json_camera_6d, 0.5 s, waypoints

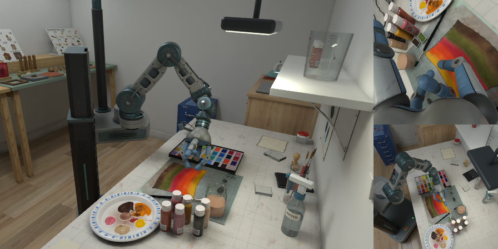R 25 166 1053, -23 93 -28, 21 33 92, 84, tips 0 -126 136, 18 0 157, 0 -23 98, -18 0 158. Base. Camera 629, 6 -92 -38
{"arm": {"position": [0.025, 0.166, 1.053], "rotation": [-0.950, -0.150, 0.273, 0.213, 0.329, 0.920], "gripper": 0.084, "thumb": [0.000, -0.126, 0.136], "index": [0.018, 0.000, 0.157], "middle": [0.000, -0.023, 0.098], "ring": [-0.018, 0.000, 0.158]}, "base": [0.000, 0.000, 0.000]}

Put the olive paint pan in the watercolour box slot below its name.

{"arm": {"position": [-0.011, 0.219, 0.953], "rotation": [-0.959, -0.159, 0.234, 0.173, 0.326, 0.929], "gripper": 0.084, "thumb": [0.000, -0.126, 0.135], "index": [0.018, 0.000, 0.158], "middle": [0.000, -0.023, 0.098], "ring": [-0.018, 0.000, 0.158]}, "base": [0.000, 0.000, 0.000]}
